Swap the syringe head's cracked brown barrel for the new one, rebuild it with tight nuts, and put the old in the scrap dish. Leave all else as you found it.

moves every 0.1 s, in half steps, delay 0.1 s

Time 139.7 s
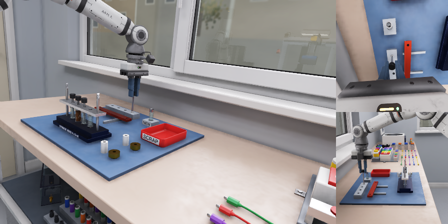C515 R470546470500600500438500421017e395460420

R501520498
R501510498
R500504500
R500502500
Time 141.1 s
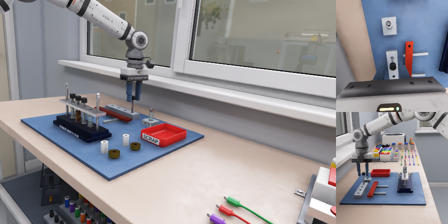C515 R470550470500600500438500421034e396461420

R500478500
R498458495
R483448470
R465458442
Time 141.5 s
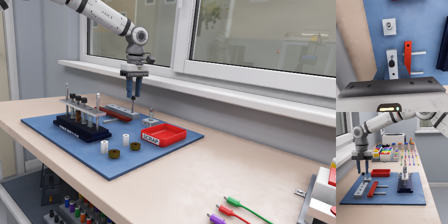C515 R469545469500600500438500421034e395460420

R452470418
R447480406
R444488403
R444490403
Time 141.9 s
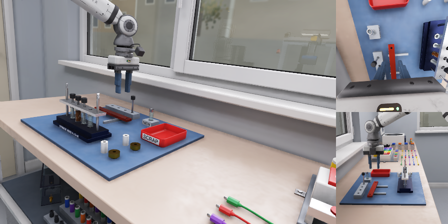C515 R460539453500600500438500421034e387447410

R444490403
R445490401
R445490401
R446492404
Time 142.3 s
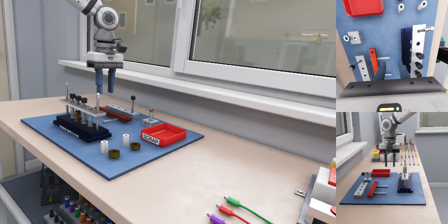C515 R449537433500600500438501421034e375437398

R452496418
R462500436
R478500463
R492500485
